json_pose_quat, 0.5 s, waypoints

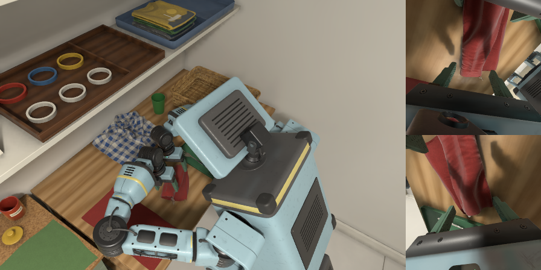R 462 4 835, -25 -10 -96, 89 37 -27, 86. L 421 113 850, -25 -10 -96, -89 -37 27, 76. Base. Camera 11 573 1867, 33 -58 -74, -83 -56 7
{"right": {"position": [0.462, 0.004, 0.835], "rotation": [0.076, -0.552, -0.823, 0.111], "gripper": 0.086}, "left": {"position": [0.421, 0.113, 0.850], "rotation": [0.112, 0.824, -0.551, -0.074], "gripper": 0.076}, "base": [0.000, 0.000, 0.000]}

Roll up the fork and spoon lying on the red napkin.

{"right": {"position": [0.464, 0.005, 0.828], "rotation": [0.074, -0.543, -0.829, 0.112]}, "left": {"position": [0.420, 0.112, 0.826], "rotation": [0.111, 0.831, -0.539, -0.074]}}
